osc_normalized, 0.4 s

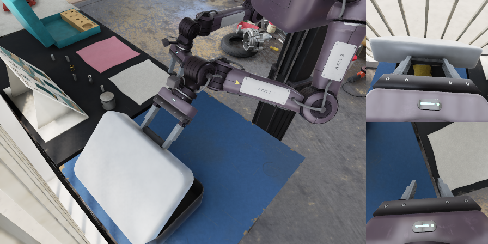R 395 -170 121, 30 4 -95, 13 -99 0, 56. L 613 230 273, 72 30 -62, 38 -92 0, 80. Base. Camera 729 646 820, -28 -59 -75, -92 39 3

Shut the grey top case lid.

[-0.002, -0.001, 0.001, 0.000, 0.000, 0.000, -0.02, -0.305, -0.127, -0.478, -0.011, 0.035, 0.000, -0.21, 0.000, 0.000, 0.000]
